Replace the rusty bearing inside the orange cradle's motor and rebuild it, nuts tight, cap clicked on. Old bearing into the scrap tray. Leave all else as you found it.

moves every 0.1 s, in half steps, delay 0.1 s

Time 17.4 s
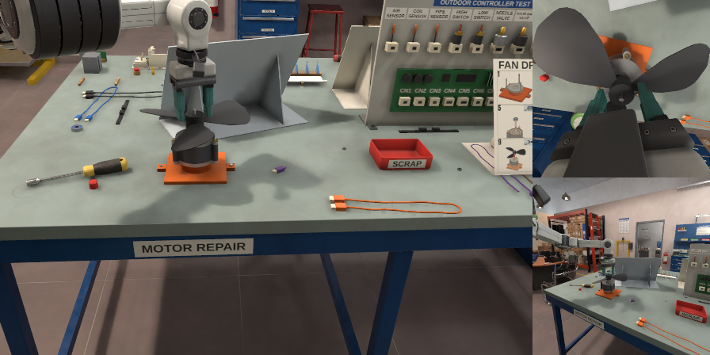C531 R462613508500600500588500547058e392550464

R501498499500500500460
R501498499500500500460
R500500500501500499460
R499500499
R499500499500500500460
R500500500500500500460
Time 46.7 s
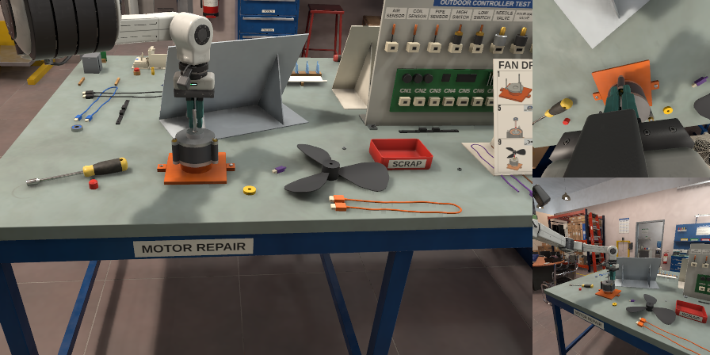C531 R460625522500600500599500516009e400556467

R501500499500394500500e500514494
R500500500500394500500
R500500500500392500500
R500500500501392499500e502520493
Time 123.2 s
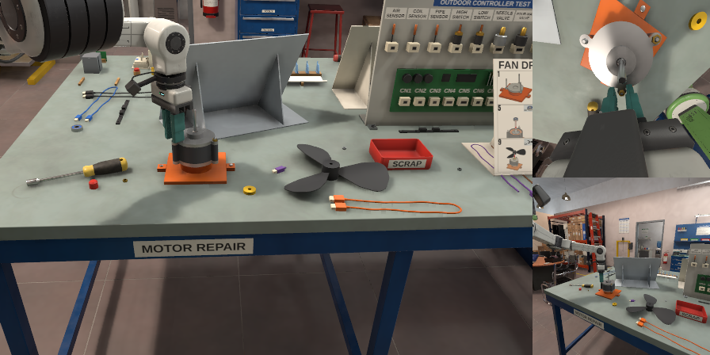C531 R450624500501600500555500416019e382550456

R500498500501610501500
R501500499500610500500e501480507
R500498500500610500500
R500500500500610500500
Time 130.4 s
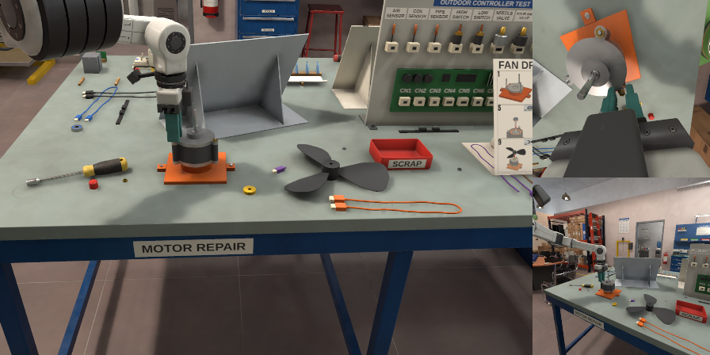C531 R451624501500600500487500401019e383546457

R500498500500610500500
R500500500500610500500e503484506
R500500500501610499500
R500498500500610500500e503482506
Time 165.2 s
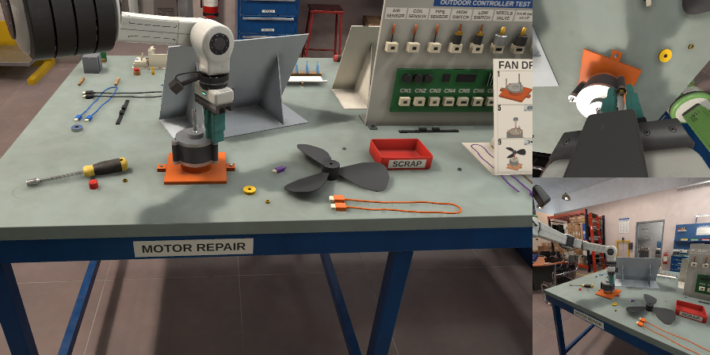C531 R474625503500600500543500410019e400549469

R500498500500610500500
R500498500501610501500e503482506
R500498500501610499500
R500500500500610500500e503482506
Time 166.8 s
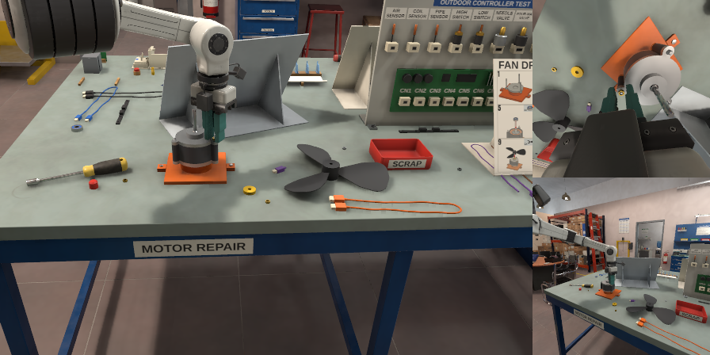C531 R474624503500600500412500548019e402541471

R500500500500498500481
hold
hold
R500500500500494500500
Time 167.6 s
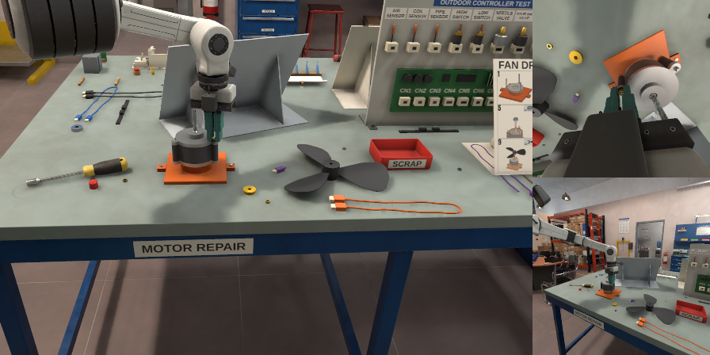C531 R474625503500600500400500498009e401542471

R500500500499390501500
R501500499499390501500
R501500499500390500500e500514497
R501500499500390500500
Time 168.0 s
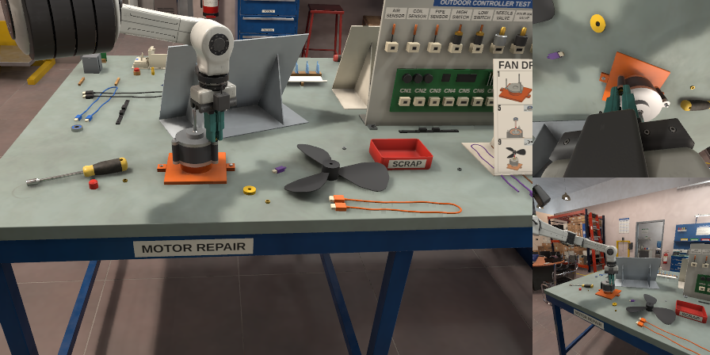C531 R474625503500600500432500426009e401544470

R501498499500390500500e496510496
R501498499499390499500
R501498501499390499500e499514496
R501498501500390500500
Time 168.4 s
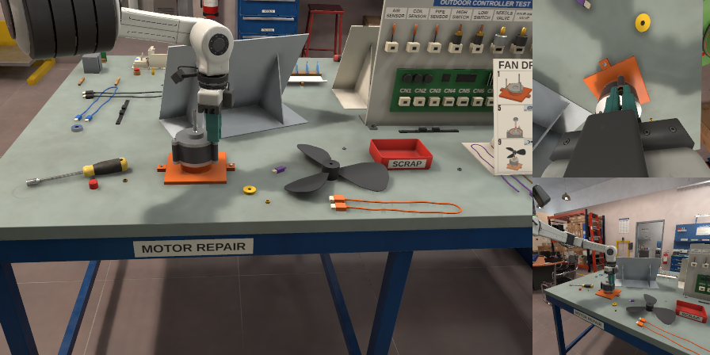C531 R474624503500600500506500400009e400547469

R501498501500390500500e499514496
R501498501500390500500
R501498501500390500500
R501498501501390499500e496518493
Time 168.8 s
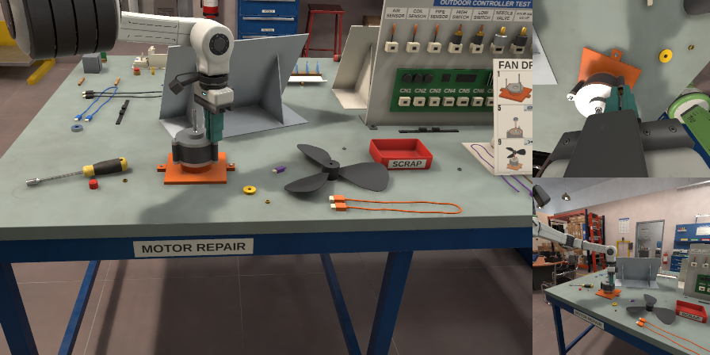C531 R474624502500600499576500435009e400551468

R501498501501390499500
R501498501500390500500e500518494
R500498503500388500500
R500498503500390500500e499518493
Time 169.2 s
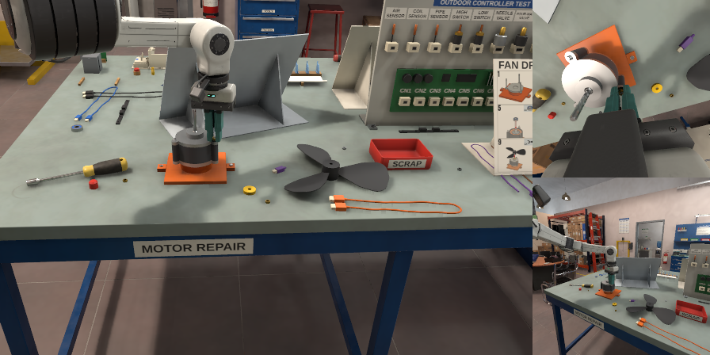C531 R474624502500600500599500510009e400555467

R500498503501390499500
R500498503500390500500
R500498503500390500500e502526490
R500498503500390500500
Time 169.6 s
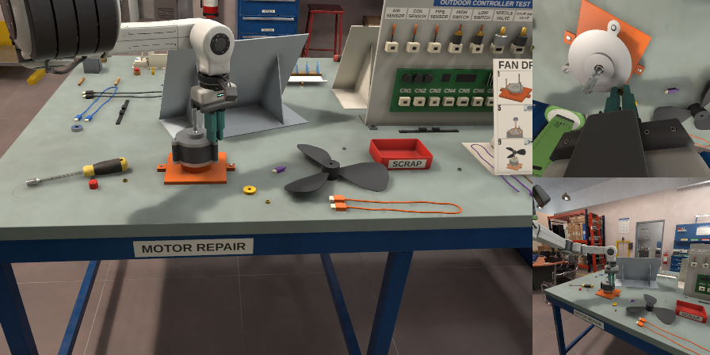C531 R474624502500600499562501579009e401561465

R500498503500388500500e502524490
R499498501500396500510
R499498501501434501500
hold
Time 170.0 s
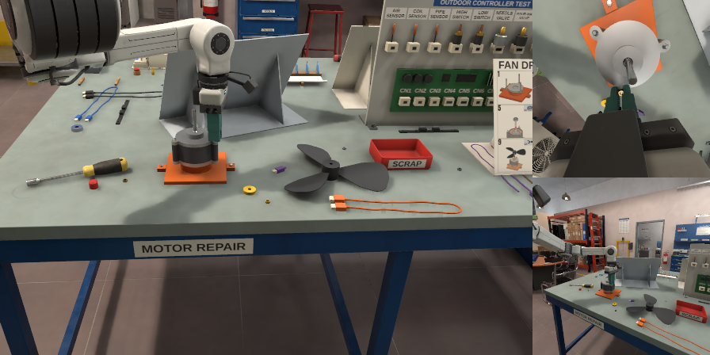C531 R474624503500600499501501600009e401565463

hold
R500500500500500500500
hold
R500500500500508500500
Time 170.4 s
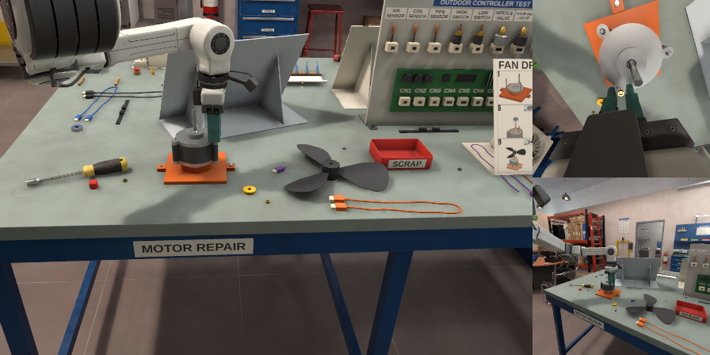C531 R474624503500600500496500600019e401566463

R500498500500546500500
R500498500500586500500e494474508
R501500499501606499500
R500500497500610500500e494470511
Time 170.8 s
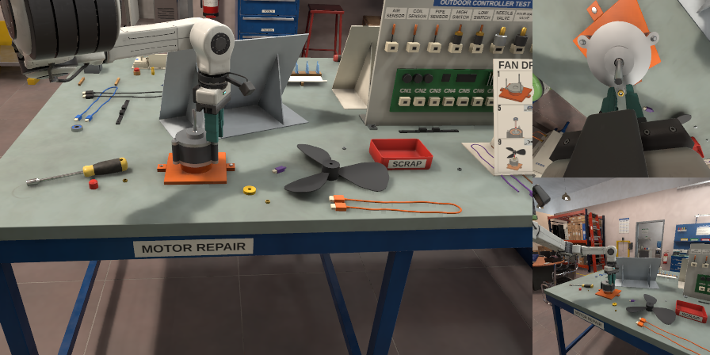C531 R474624503500600500547500589019e401562464

R499500499500610500500
R500498500500610500500e498472510
R500498500500610500500
R500498500500610500500e500474508
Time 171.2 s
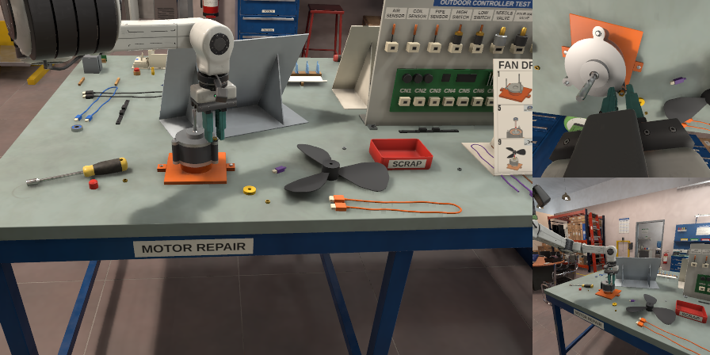C531 R474624503500600500596500528019e400556466

R500500500500610500500
R500500500500610500500e500476508
R501500499500610500500
R500498500500610500500
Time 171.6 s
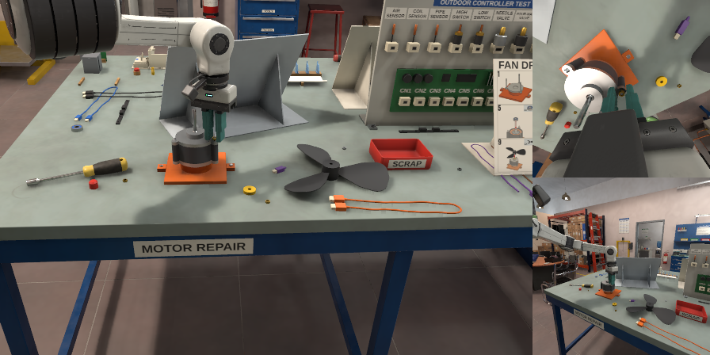C531 R474624503500600500591500459019e400553468

R500498500500610500500e500480506
R500500500500610500500
R499500499500610500500e498480504
R500500500501610499500
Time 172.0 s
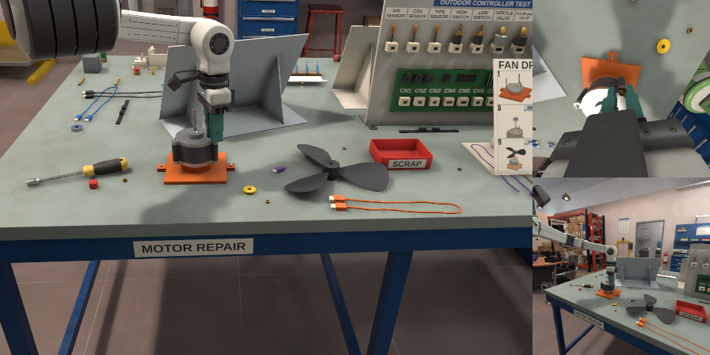C531 R474624503500600500524500403019e401548469

R500498500501610499500e501484504
R501498499500610500500
R500498500500610500500e503482506
R500500500500610500500
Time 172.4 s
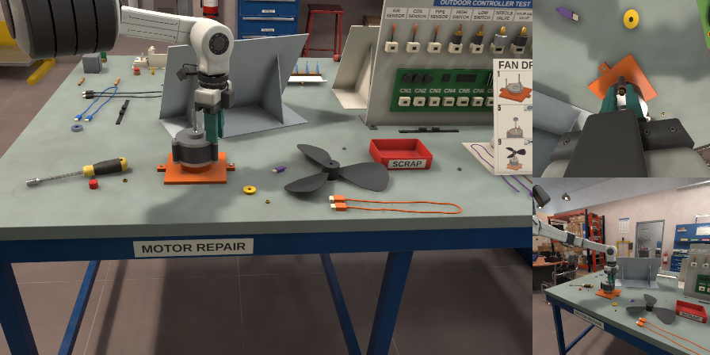C531 R474624503500600500447500416019e401545470

R500500500500610500500
R500500500501610499500e504486504
R499498499501610499500
R499498499500610500500
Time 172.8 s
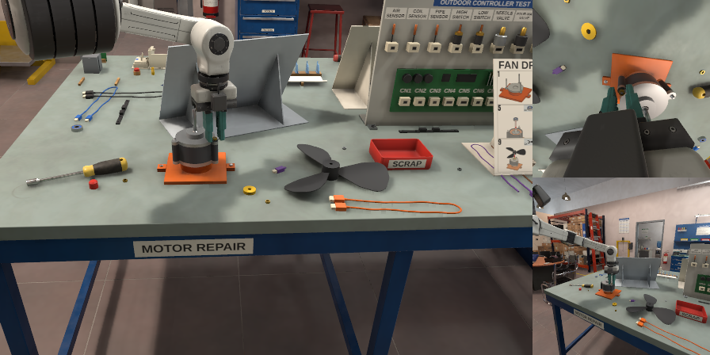C531 R474624503500600500402500480019e401542471

R500500500500610500500e503490503
R500500500501602499500
R500498500501566499500
hold
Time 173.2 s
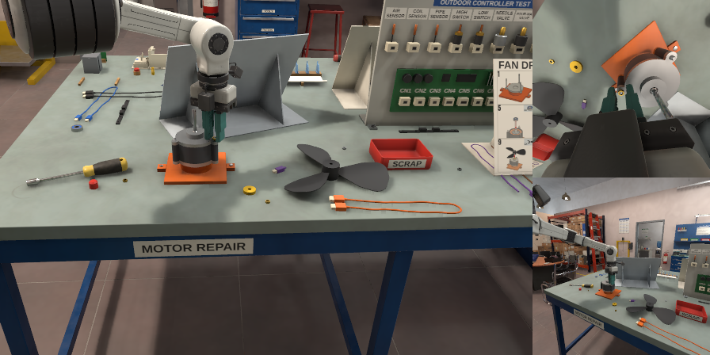C531 R474624503500600500411500546019e402541471

hold
hold
R499500499500500500481
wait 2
R501500499500492500500
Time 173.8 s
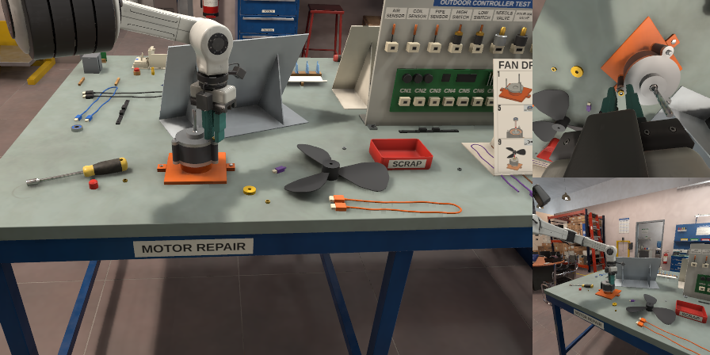C531 R474624503501600500412500547015e401541471

R500500500499454501500e506500503
R500500500499414501500
R500500500500394500500
R500500500500390500500e497510497
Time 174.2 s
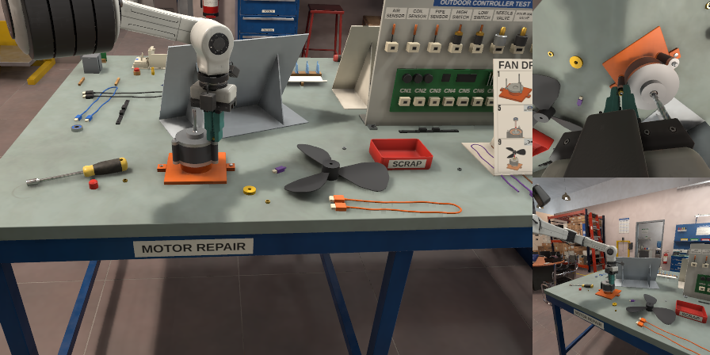C531 R474624503500600500400500508009e401542471

R500500500500390500500
R500500500500390500500
R500500500500390500500e501510499
R500500500499390501500
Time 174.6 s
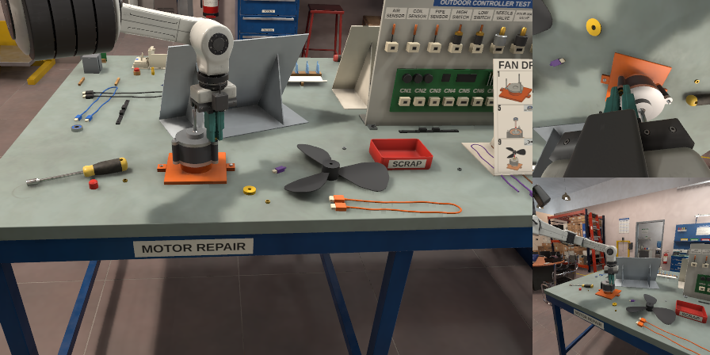C531 R474624503500600500425500433009e401544470

R500500500499390501500
R500500500500390500500e500512497
R500500500500390500500
R500500500500390500500
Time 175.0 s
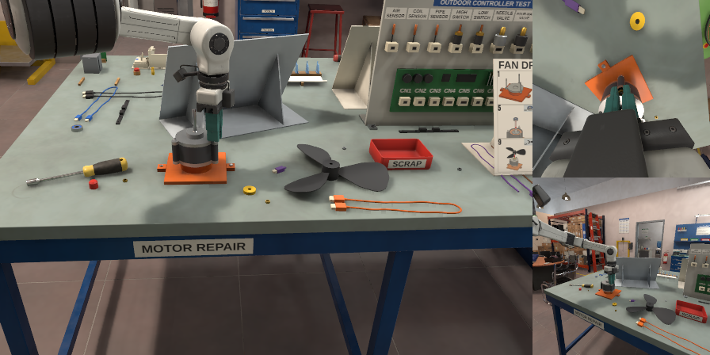C531 R474624503500600500496500400009e401547470

R500500500500390500500e499516496
R500500500500390500500
R500500500500390500500e497516494
R500500500500390500500
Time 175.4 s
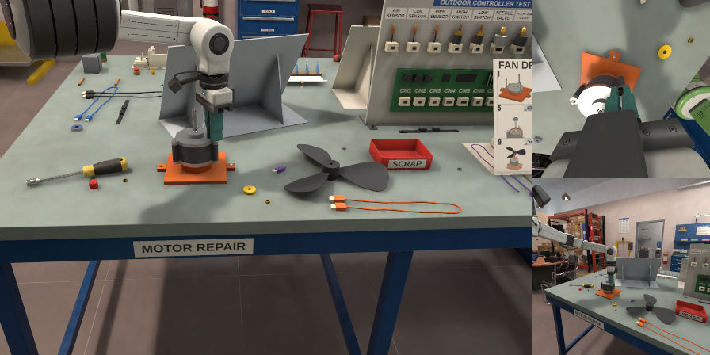C531 R474624503500600500569500428009e400551468

R500500500500390500500e500518494
R500500500500390500500
R500500500499390499500e499520493
R500500500500390500500
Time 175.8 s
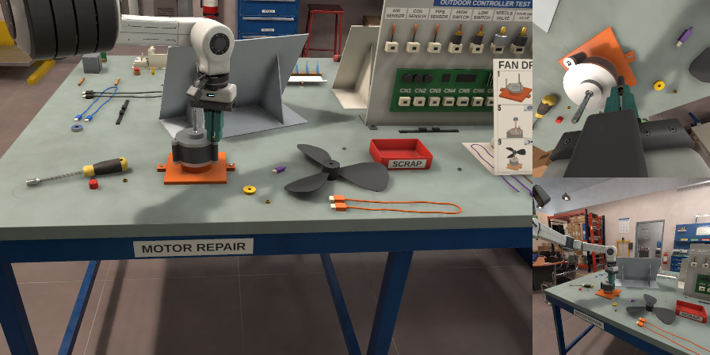C531 R474624503500600500600500500009e400555467

R500500500500390500500
R500498500500390500500e500524492
R500498500500390500500
R500498500500390500500e502524490
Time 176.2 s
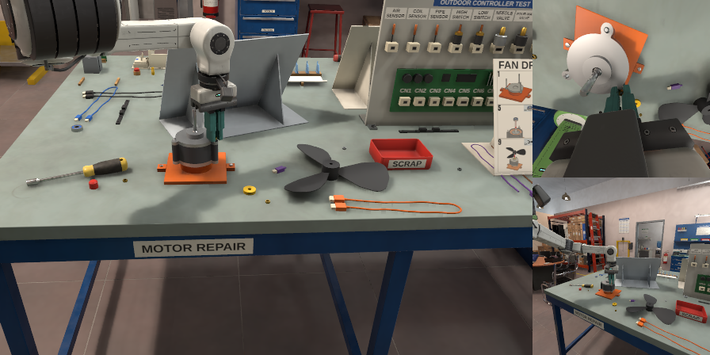C531 R474624503500600500569500572009e401560465

R500498500500390500500
R500498500500398500510e506524492
R500498500500434500500
hold
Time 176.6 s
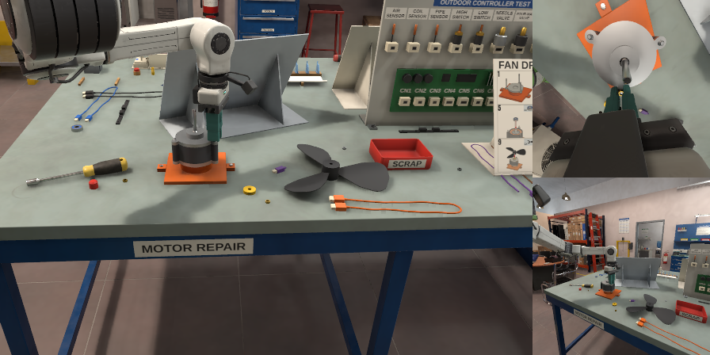C531 R474624503500600500508500600009e401564464

R500498500501496499500
R500500500
hold
R500500500500508500500
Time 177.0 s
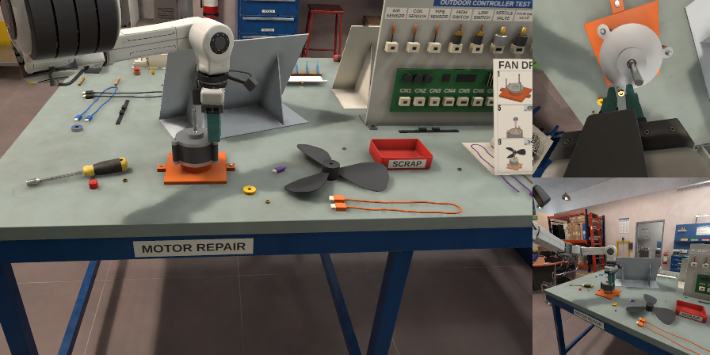C531 R474624503500600500497500600019e401565463

R500500500500546500500
R500500500500586500500e497474511
R501500499500606500500
R500498500500608500500e498468513
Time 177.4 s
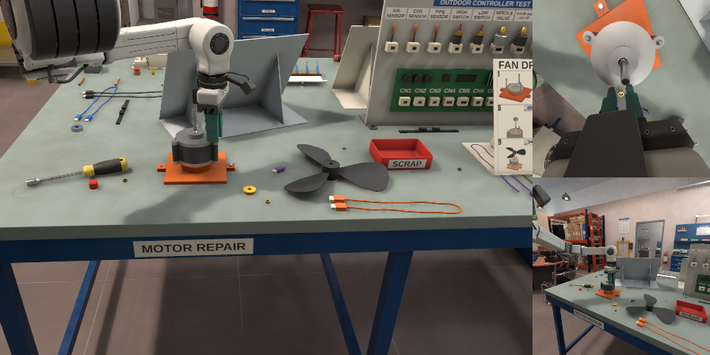C531 R474624503500600500538500593019e400561465

R501498499500610500500
R500498500500610500500
R501498499500610500500e501474510
R500500500500610500500
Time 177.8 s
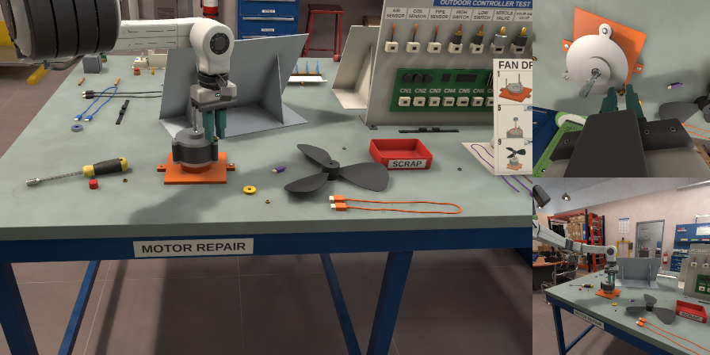C531 R474624503500600500593500538019e400556467

R500500500500610500500
R499500499500610500500e498478507
R499498499500610500500
R500498500500610500500e500480506
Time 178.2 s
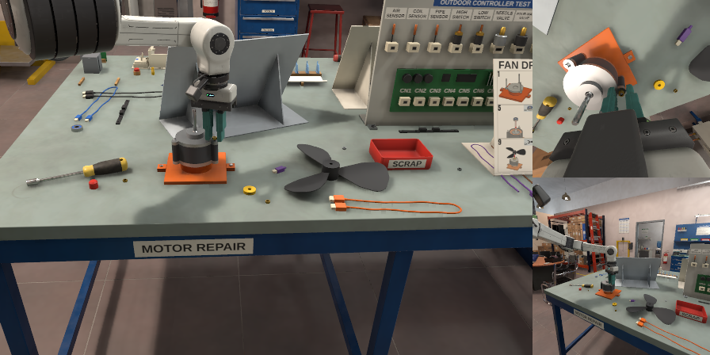C531 R474624503500600500591500459019e400551468

R500498500501610499500
R500500500501610499500e500478506
R499500499500610500500
R500498500500610500500
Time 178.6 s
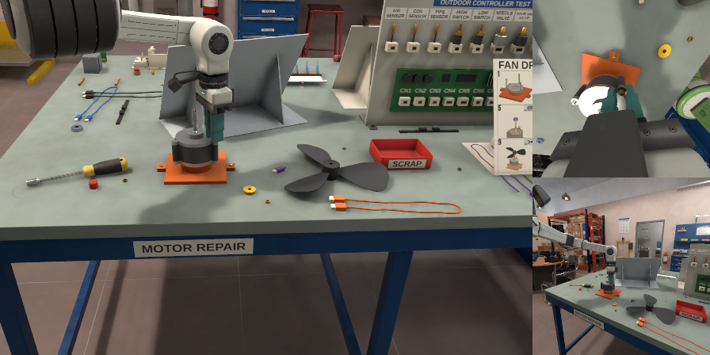C531 R474624503500600500534500406019e400547469

R501498499500610500500e501484504
R500500500500610500500
R500500500500610500500e501482504
R500500500500610500500
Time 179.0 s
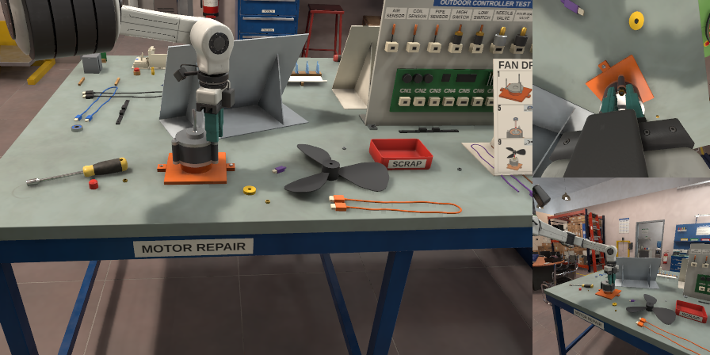C531 R474624503500600500456500410019e401544470

R500498500501610499500
R500500500501610499500e499488501
R500500500500610500500
R501498499500610500500
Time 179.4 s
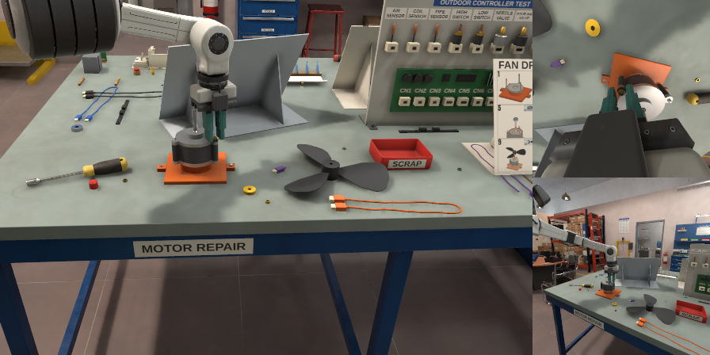C531 R474624503500600500408500461019e401543471

R500500500500610500500e504488504
R500498500501604499500
R500498500501566499500
R499498499500524500500
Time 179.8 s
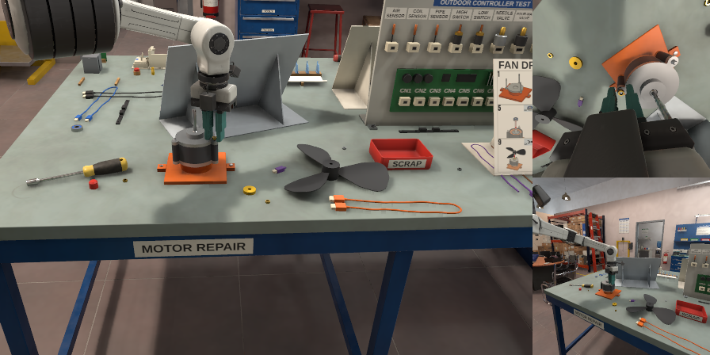C531 R474624503500600500407500538019e402540472

hold
R501500499500500500500
R500500500500500500481
R500500500
hold
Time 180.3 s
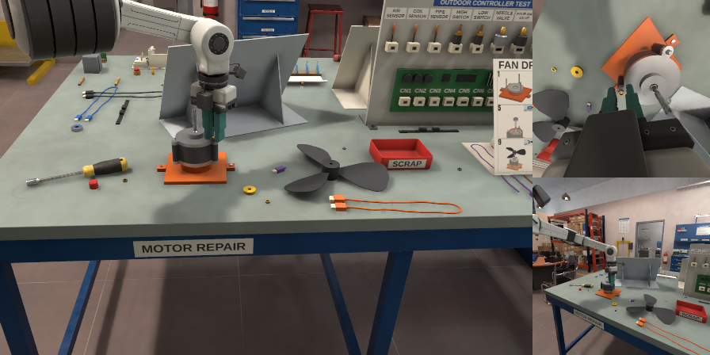C531 R474624503500600500412500548019e402540471

R501500499
R501500499500492500500
R500500500500456500500e500500500
R500500500500414500500
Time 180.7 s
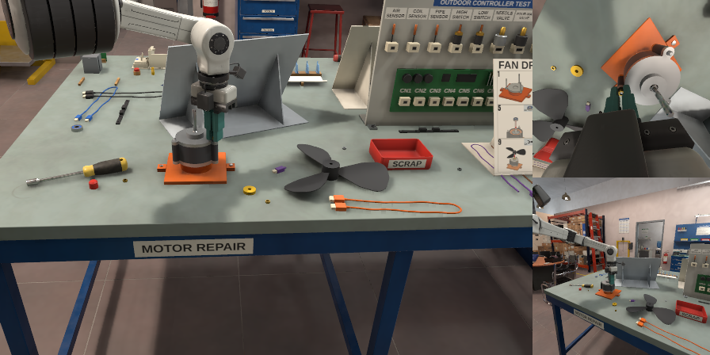C531 R474624503500600500409500542009e402540471

R500500500500394500500e497508497
R500500500500390500500
R500500500500390500500e497510497
R500500500500390500500
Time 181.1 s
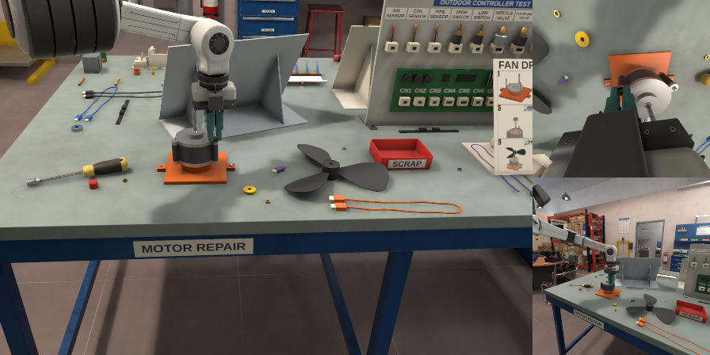C531 R474624503500600500409500459009e401543471

R500500500500390500500e497508497
R500500500500390500500
R500500500500390500500
R501500501500390500500e500514497
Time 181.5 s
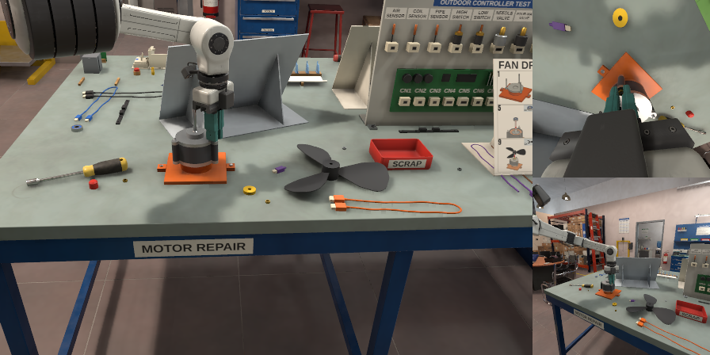C531 R474624503500600500466500406009e401545470

R501500501500390500500
R501500501500390500500e500512497
R501500501500390500500
R501500501500390500500
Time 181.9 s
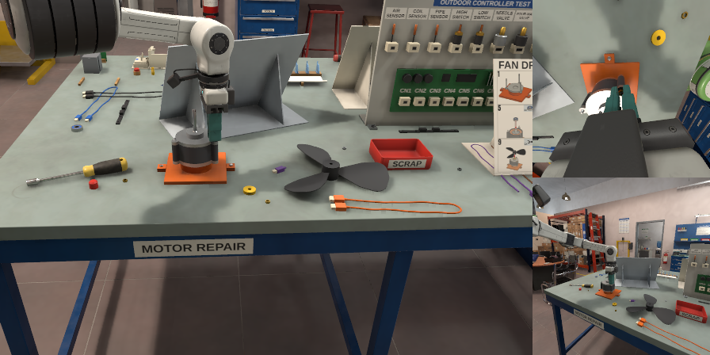C531 R474624503500600500535500406009e401547469

R501500501500390500500e497516494
R501500501500390500500
R501500501501390499500e496518493
R501500501501390499500
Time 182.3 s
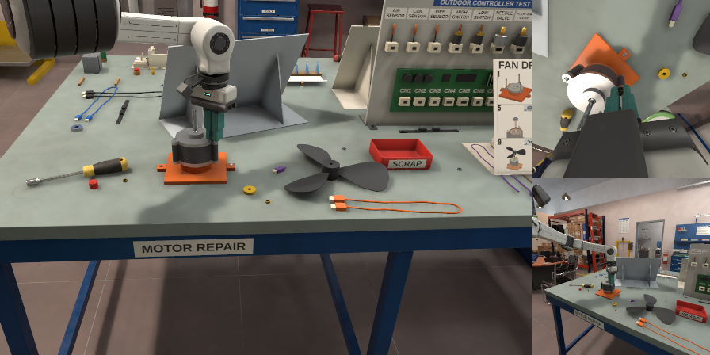C531 R474624503500600500595500470009e400552468

R501498501500390500500e499520493
R501498501500390500500
R501498501500390500500e497520491
R500500500501398499500
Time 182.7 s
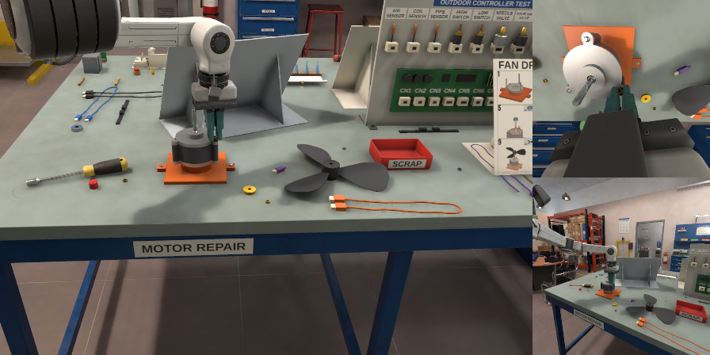C531 R474624503500600500588500548009e400557467

R500500500500434500500
R500500500500474500500
hold
hold
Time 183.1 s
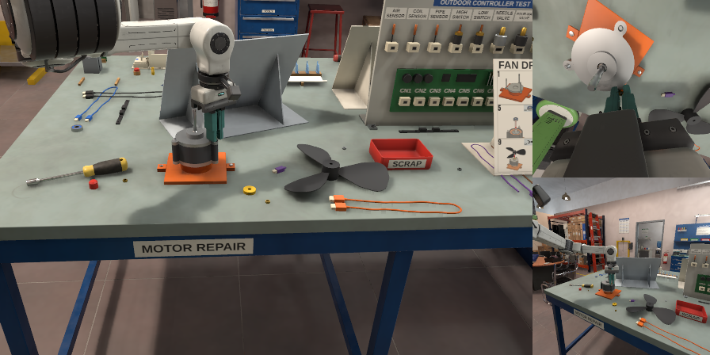C531 R474624503500600500570500571009e400559466

R500472500
R499442501e491466508
R490422501e486454508
R476422504e476454501
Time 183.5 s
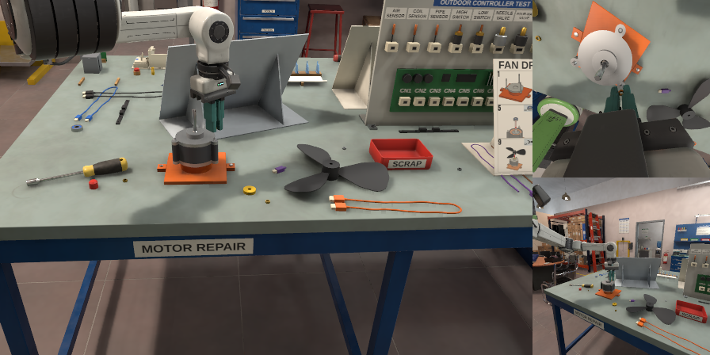C531 R473614503500600500570500571009e399553467

R447436509
R422458514
R403486518
R395510518e437500452
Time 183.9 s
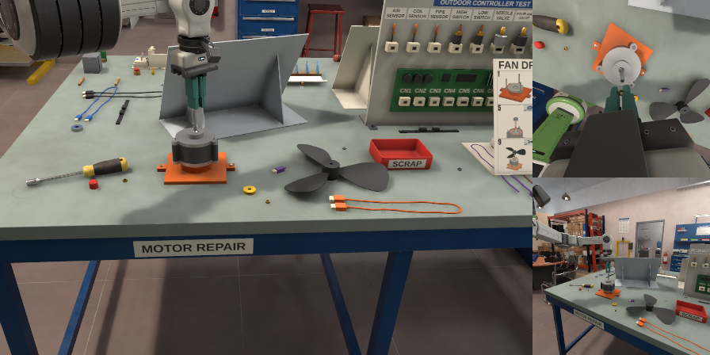C531 R461604505500600500570500571009e392548464

R392528517e442504451
R395536518e452510452
R398544518e459516454
R401550518e464516457
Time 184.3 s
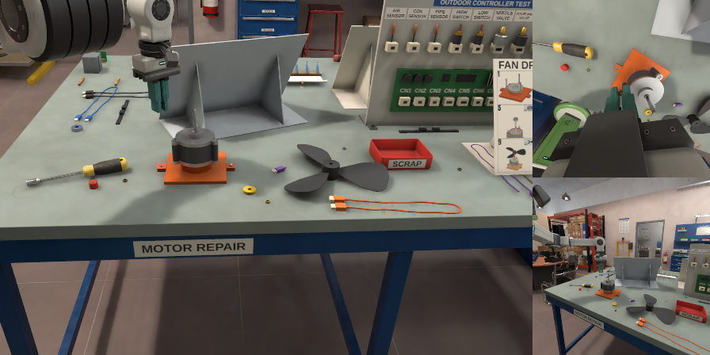C531 R436612509500600500570500571009e378550451

R403556518e471518461
R406560518
R409564515
R412566515
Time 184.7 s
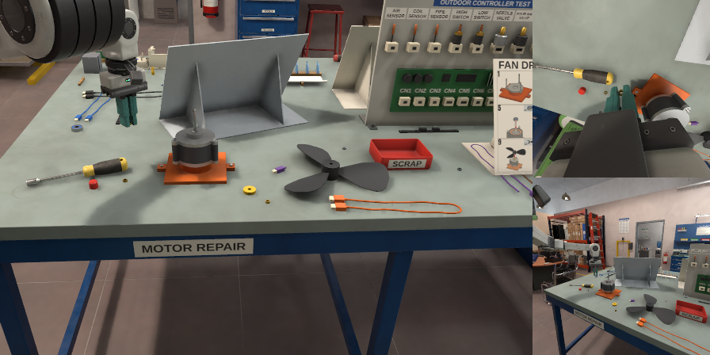C531 R416625513500600500570500571009e373555444

R419570514
R429572513e502526487
R447568509e506524492
R466560505e510524496
